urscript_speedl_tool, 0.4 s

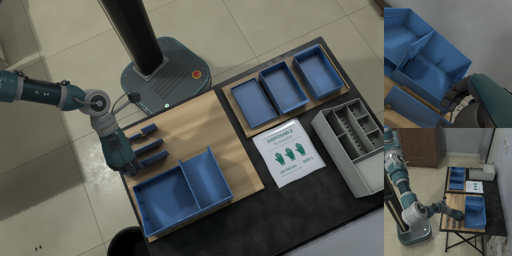R -261 917 180, 7 98 -20, 40 -21 -89, 21, tips 15 29 124, 23 65 125, 6 65 126, -10 40 66, -21 39 60. Base. Camera 1004, -10 95 29, 99 10 0

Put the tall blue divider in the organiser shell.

speedl(in_tool([0.000, -0.013, 0.072, 0.18, 0.04, -0.01]), a=5)
rq_move(226)
set_thumb([0.000, 0.012, 0.000])
set_index([0.000, -0.008, 0.000])
set_middle([0.000, -0.013, 0.000])
set_ring([0.000, 0.000, 0.000])
set_little([0.000, 0.000, 0.000])
set_base([0.000, 0.000, 0.000])
